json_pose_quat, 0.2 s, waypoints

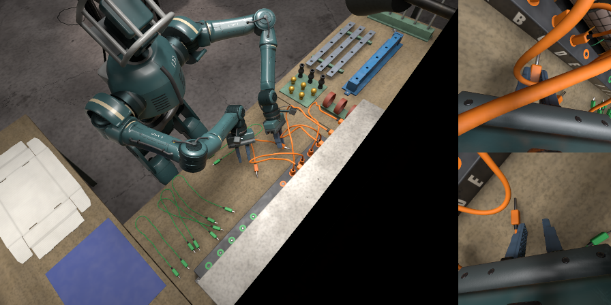R 412 8 62, 35 -36 -87, -73 -68 -1, 27. L 518 137 69, 50 -36 -78, 0 -91 42, 15. Base. Camera 741 -483 1134, -32 39 -86, 86 50 -9
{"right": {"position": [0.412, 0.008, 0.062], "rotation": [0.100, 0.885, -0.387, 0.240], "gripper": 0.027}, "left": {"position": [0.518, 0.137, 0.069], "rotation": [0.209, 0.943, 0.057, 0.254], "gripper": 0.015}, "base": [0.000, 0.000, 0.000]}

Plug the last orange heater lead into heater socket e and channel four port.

{"right": {"position": [0.412, 0.009, 0.062]}, "left": {"rotation": [0.209, 0.943, 0.057, 0.252], "gripper": 0.001}, "base": [0.001, 0.000, 0.000]}
